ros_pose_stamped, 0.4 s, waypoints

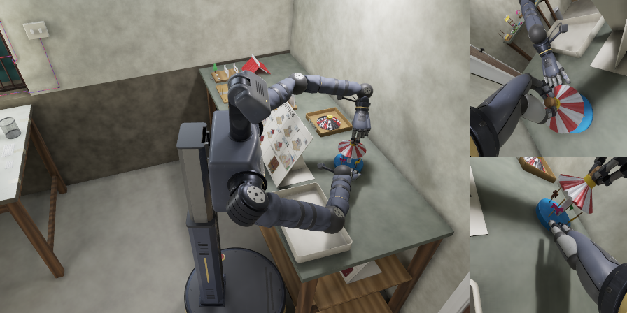R 508 227 3, 3 4 -100, 53 85 5, 30, tips 55 104 74, 27 144 97, 5 153 102, -18 145 97, -40 123 85. L 565 372 164, 0 0 -100, 17 98 0, 18, tips 16 -30 124, 24 -63 125, 6 -64 125, -10 -43 56, -22 -42 51. Base. Camera 64 -945 1273, -3 74 -68, 100 1 -3
right_pose: {position: {x: 0.5083, y: 0.2271, z: 0.0034}, orientation: {x: 0.275, y: 0.961, z: 0.026, w: 0.009}}
right_gripper: {position: 0.0296}
right_thumb: {thumb_x: 0.0552, thumb_y: 0.1040, thumb_z: 0.0739}
right_index: {index_x: 0.0272, index_y: 0.1436, index_z: 0.0966}
right_middle: {middle_x: 0.0046, middle_y: 0.1535, middle_z: 0.1017}
right_ring: {ring_x: -0.0180, ring_y: 0.1447, ring_z: 0.0975}
right_little: {little_x: -0.0396, little_y: 0.1225, little_z: 0.0850}
left_pose: {position: {x: 0.5654, y: 0.3719, z: 0.1636}, orientation: {x: 0.087, y: 0.996, z: -0.001, w: 0.002}}
left_gripper: {position: 0.0183}
left_thumb: {thumb_x: 0.0160, thumb_y: -0.0301, thumb_z: 0.1237}
left_index: {index_x: 0.0239, index_y: -0.0633, index_z: 0.1247}
left_middle: {middle_x: 0.0056, middle_y: -0.0636, middle_z: 0.1246}
left_ring: {ring_x: -0.0103, ring_y: -0.0428, ring_z: 0.0563}
left_little: {little_x: -0.0218, little_y: -0.0415, little_z: 0.0514}
base: {forward: 0.0000, left: 0.0000, turn_left: 0.000}

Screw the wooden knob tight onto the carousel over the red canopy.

right_pose: {position: {x: 0.5075, y: 0.2234, z: -0.0049}, orientation: {x: 0.276, y: 0.961, z: 0.002, w: 0.001}}
right_gripper: {position: 0.0144}
right_index: {index_x: 0.0272, index_y: 0.1436, index_z: 0.0967}
right_middle: {middle_x: 0.0048, middle_y: 0.1397, middle_z: 0.1146}
right_ring: {ring_x: -0.0180, ring_y: 0.1439, ring_z: 0.0980}
left_pose: {position: {x: 0.5678, y: 0.3737, z: 0.1613}, orientation: {x: 0.246, y: 0.969, z: -0.001, w: -0.003}}
left_gripper: {position: 0.0032}
left_thumb: {thumb_x: 0.0129, thumb_y: -0.0398, thumb_z: 0.1208}
left_index: {index_x: 0.0226, index_y: -0.0589, index_z: 0.1234}
left_middle: {middle_x: 0.0058, middle_y: -0.0589, middle_z: 0.1232}
left_ring: {ring_x: -0.0106, ring_y: -0.0424, ring_z: 0.0558}
left_little: {little_x: -0.0214, little_y: -0.0415, little_z: 0.0514}
